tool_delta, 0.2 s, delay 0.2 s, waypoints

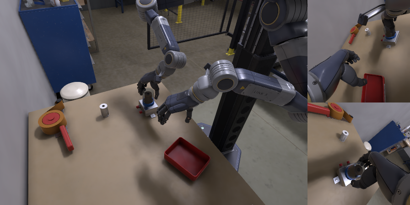R -21 590 703, 1 100 0, -89 1 45, 61, tips 15 9 124, 21 84 126, 4 85 125, -12 85 122, -28 87 109. L 80 505 471, 0 100 0, 98 0 -18, 69, tips 15 -5 125, 21 -89 126, 4 -89 125, -12 -90 122, -27 -88 110. Base. Camera 1471, 0 67 74, 100 -1 0

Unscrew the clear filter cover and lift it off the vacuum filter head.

R501499500499500538475t500510500i500499500m500491500r500492500l500492500 L501500500500500499501t500500500i500500500m500501500r500500500l499496499 B500500500
